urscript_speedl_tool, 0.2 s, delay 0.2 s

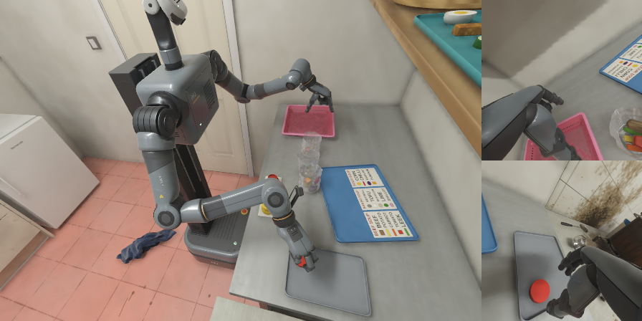R 99 696 288, 0 100 0, 48 0 -88, 60, tips 17 9 124, 27 85 125, 6 86 125, -13 40 66. L 311 592 924, 0 100 0, -100 0 8, 69, tips 17 13 122, 29 -101 125, 6 -44 75, -13 -40 66. Base. Camera 780, -9 69 72, 99 13 0

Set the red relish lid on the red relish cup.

speedl(in_tool([0.000, 0.004, 0.001, 0.00, 0.00, 0.00]), a=5) # right
rq_move(94) # right
set_thumb([0.000, 0.000, 0.000]) # right
set_index([0.000, 0.000, 0.000]) # right
set_middle([0.000, 0.000, 0.000]) # right
set_ring([0.000, 0.000, 0.000]) # right
speedl(in_tool([0.000, 0.000, 0.000, 0.00, 0.00, 0.00]), a=5) # left
rq_move(71) # left
set_thumb([0.000, 0.000, 0.000]) # left
set_index([0.000, 0.000, 0.000]) # left
set_middle([0.000, 0.000, 0.000]) # left
set_ring([0.000, 0.000, 0.000]) # left
set_base([0.000, 0.000, 0.00])
